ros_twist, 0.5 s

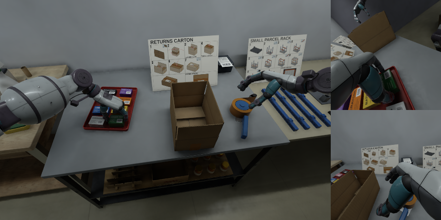R 628 -420 282, 5 64 -77, 100 -7 1, 91, tips 21 2 154, 30 114 155, 6 113 154. L 719 166 103, -4 1 -100, 12 99 0, 43, tips 22 -13 153, 21 -99 155, 9 -54 80. Base. Head -8 49. Camera 175 -10 755, 66 -9 -75, -13 -99 0

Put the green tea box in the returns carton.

right_twist: {linear: {x: 0.000, y: 0.000, z: 0.000}, angular: {x: 0.00, y: 0.00, z: 0.00}}
right_gripper: {position: 0.090}
right_thumb: {thumb_x: 0.000, thumb_y: 0.000, thumb_z: 0.000}
right_index: {index_x: 0.000, index_y: 0.000, index_z: 0.000}
right_middle: {middle_x: 0.000, middle_y: 0.000, middle_z: 0.000}
left_twist: {linear: {x: -0.014, y: -0.093, z: 0.170}, angular: {x: 0.00, y: 0.00, z: 0.36}}
left_gripper: {position: 0.029}
left_thumb: {thumb_x: 0.000, thumb_y: 0.000, thumb_z: 0.000}
left_index: {index_x: 0.000, index_y: 0.000, index_z: 0.000}
left_middle: {middle_x: 0.000, middle_y: -0.004, middle_z: -0.003}
cmd_vel: {linear: {x: 0.000, y: 0.000}, angular: {z: 0.000}}
head: {pan: 0.00, tilt: 0.00}
